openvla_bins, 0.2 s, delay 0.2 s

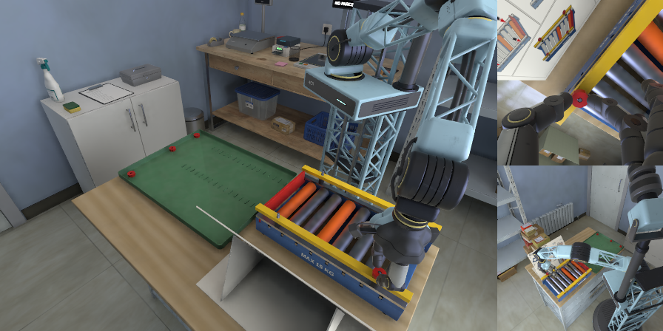R 301 236 649, 0 77 64, 10 -64 76, 21, tips 0 -24 175, 30 99 174, 0 21 178, -30 99 174. Base. Camera 715, 0 -80 -60

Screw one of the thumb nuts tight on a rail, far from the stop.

128 128 128 128 128 128 45 128 126 128 128 128 128 128 130 128 128 128 128 128 128 128
